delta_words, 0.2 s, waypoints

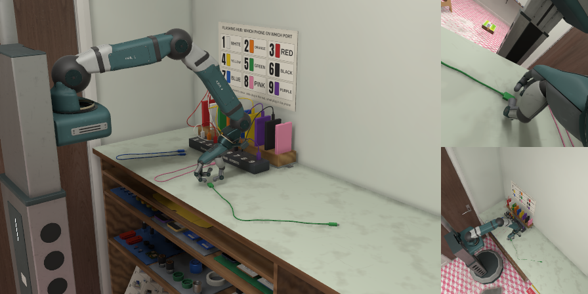R -45 719 1762, -1 99 -10, -97 -4 -25, 11, tips 18 29 106, 17 66 108, 6 44 74. Base. Camera 732, 0 32 95, 100 1 0

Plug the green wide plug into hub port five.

R down 18 near 6 tipaway 0t500500500i501500500m500500500 B500500500
